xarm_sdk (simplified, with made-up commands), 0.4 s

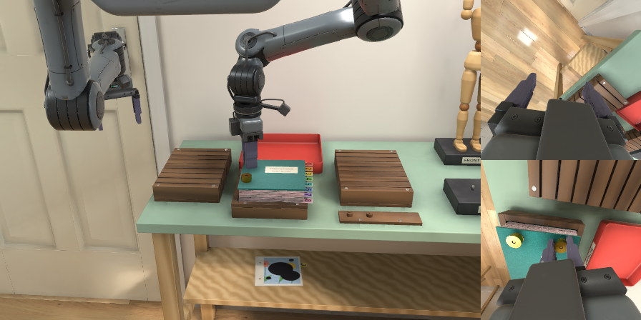R 302 -38 86, 0 0 -100, 95 32 0, 23. L 410 334 147, 0 0 -100, 50 -87 0, 94. Base. Camera -773 -166 599, 90 13 -43, 12 -99 -4
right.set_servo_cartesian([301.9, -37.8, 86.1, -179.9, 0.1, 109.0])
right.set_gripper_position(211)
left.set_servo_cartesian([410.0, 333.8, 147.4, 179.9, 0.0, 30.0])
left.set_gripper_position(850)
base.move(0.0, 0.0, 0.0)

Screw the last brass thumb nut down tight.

right.set_servo_cartesian([301.8, -38.9, 86.2, -180.0, 0.1, 85.7])
right.set_gripper_position(158)
left.set_servo_cartesian([410.1, 333.2, 146.8, 179.9, 0.0, 30.0])
